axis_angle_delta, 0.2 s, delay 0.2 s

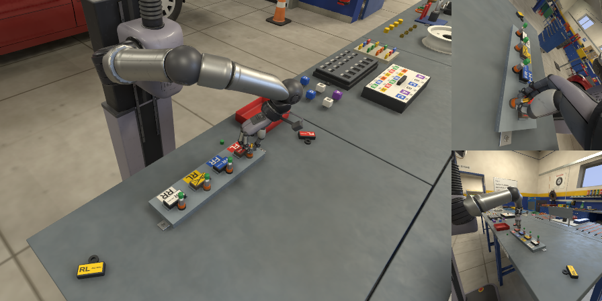R 451 23 904, 0 0 -100, -54 -84 0, 6, tips 13 28 105, 21 47 106, 5 47 105, -8 34 48. Base. Camera 852 -548 1524, -49 55 -68, 72 69 4

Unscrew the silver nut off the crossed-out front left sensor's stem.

position: 0.0 -0.2 0.0; rotation: 0.00 0.00 1.00 57.2; gripper: 0.0; thumb: -0.1 1.0 -0.3; index: -0.2 -0.7 -0.3; middle: 0.0 -0.4 -0.2; ring: -0.1 0.2 -0.2
base: 0.0 0.0 0.0
